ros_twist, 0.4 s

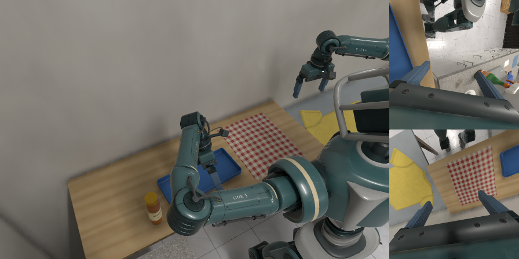R 404 -101 323, 0 0 -100, 0 100 0, 110. L 215 374 233, -53 -18 -83, -85 18 50, 110. Base. Camera -221 606 998, 64 -24 -73, -35 -94 -1

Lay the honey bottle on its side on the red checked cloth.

right_twist: {linear: {x: 0.000, y: 0.000, z: 0.000}, angular: {x: 0.00, y: 0.00, z: 0.00}}
right_gripper: {position: 0.110}
left_twist: {linear: {x: 0.024, y: 0.154, z: -0.081}, angular: {x: 0.73, y: -0.46, z: -0.01}}
left_gripper: {position: 0.110}
cmd_vel: {linear: {x: 0.000, y: 0.000}, angular: {z: 0.000}}
